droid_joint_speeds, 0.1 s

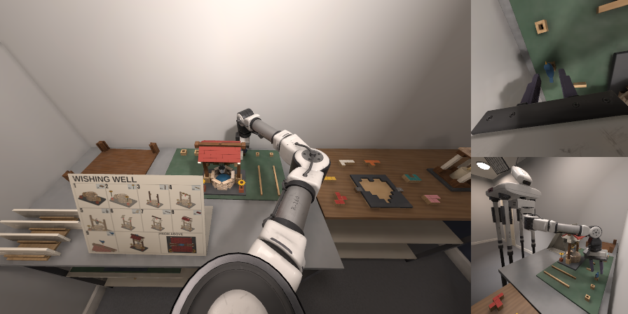R joints 37 89 -95 70 -96 75 -56, 914 -26 67, 21 0 -98, -98 1 -21, 36. Torso joints 666. Base. Camera 252 2 642, 72 2 -70, 3 -100 0

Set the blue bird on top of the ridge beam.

[-0.03, -0.07, -0.05, -0.07, -0.04, -0.08, -0.02, 0.67, 0.001, 0.000, 0.000, 0.00]
